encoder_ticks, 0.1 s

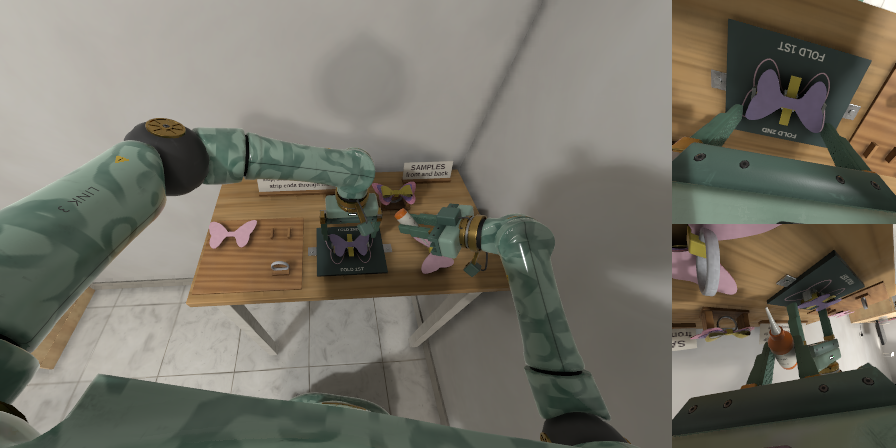R joints 16 15 -8 105 85 -82 -24, 505 -111 97, 43 76 -48, -87 50 1, 27. L joints 88 7 -110 70 111 -79 98, 508 20 29, 0 -1 -100, -19 98 -1, 110. Torso joints 336. Base. Head 7 53. Camera 140 9 559, 60 7 -80, 12 -99 0
2234,2219,1960,3245,3017,1119,1772,27,3045,2124,799,2845,3308,1148,3169,110,336,0,0,2048,2128,2652

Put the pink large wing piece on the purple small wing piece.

2233,2219,1960,3245,3017,1119,1772,25,3085,2152,807,2898,3336,1120,3192,110,336,0,0,2048,2127,2652
